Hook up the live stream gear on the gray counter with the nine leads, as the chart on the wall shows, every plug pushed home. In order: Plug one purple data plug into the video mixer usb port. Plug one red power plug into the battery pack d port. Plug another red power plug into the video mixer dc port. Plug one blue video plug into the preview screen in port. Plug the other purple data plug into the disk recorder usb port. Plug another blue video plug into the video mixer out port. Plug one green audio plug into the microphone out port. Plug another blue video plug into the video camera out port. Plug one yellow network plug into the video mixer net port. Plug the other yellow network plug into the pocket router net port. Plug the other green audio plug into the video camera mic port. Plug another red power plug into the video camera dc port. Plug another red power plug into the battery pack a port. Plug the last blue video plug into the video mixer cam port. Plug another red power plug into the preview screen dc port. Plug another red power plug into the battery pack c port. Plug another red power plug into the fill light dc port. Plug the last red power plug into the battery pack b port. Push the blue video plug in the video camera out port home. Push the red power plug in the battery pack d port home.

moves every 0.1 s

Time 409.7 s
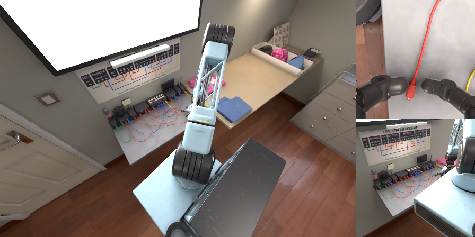C554 R532742421495600507443492581017t500477658i530624657m500518660r470624657e540561389

R501503499t500501500m500497499
R501506499501499500500t500503499i500496503m500495498r500497503
R501506500t500501500i500499500m500501500r500501500
R500506500t500501500i500502498
R500505500i500503497
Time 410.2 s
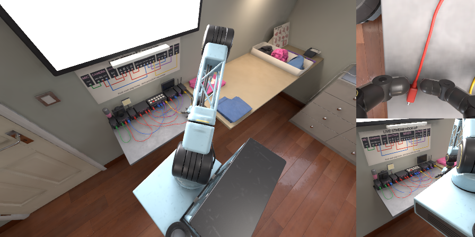C554 R532745421495600507442491581014t500479658i530620661m500517659r470624658e540563390

R500506500i500503497
Ri500505496
R500499500i500505496
Rt500500501
Ri500504496
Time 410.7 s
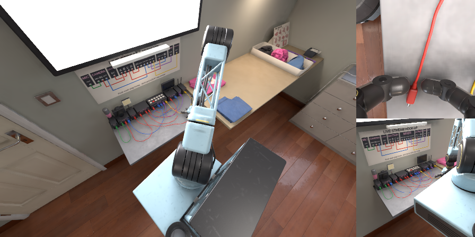C554 R532745421495600507442491581015t500479658i530623659m500518660r470623658e540564391

hold
hold
hold
Rt500501500
Rt500505500m500496500
hold
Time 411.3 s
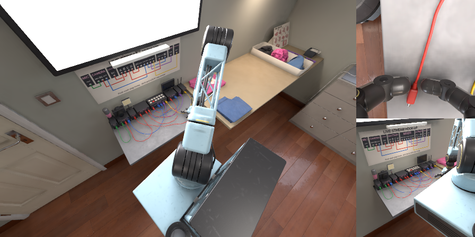C554 R532746421495600507442491581011t500482658i530624657m500516660r470623658e540564391

Rt500505500m500496500
Rt500504500m500496500
Rt500504500m500496500
Rm500496500
Rt500502498i500499501m500496498r500501499
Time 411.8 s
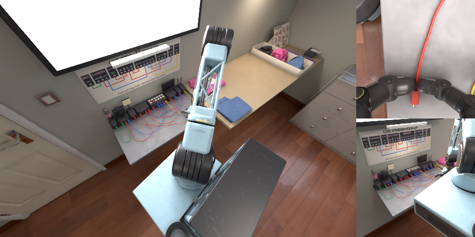C554 R532745421495600507442491581001t500487658i530624657m500511660r470623658e540564391

Rt500505496i500494505m500491495r500497503
Rt500505497i500493506m500492496r500492507
Rt500502499i500492506m500496499r500491507
Rt500502499i500492506m500496498r500492506
Rt500503499i500492506m500495498r500495504
